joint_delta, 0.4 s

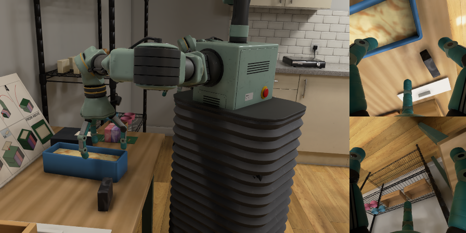R joints 92 26 -83 134 128 -113 76, 346 -60 921, 8 6 -99, 36 93 9, 142, tips 0 -82 147, 71 41 147, -71 41 147. L joints 74 124 -78 135 131 -103 87, 135 499 902, -5 -6 -100, -72 -69 8, 109, tips 0 63 146, 54 -31 147, -54 -31 147. Torso joints 289. Base. Camera -595 983 1258, 65 -70 -29, -73 -69 4

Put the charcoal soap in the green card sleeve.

R500500500498500499499500t500500500i500500500m500500500 L554668438452524447318500t500500500i500500500m500499500 B500500500
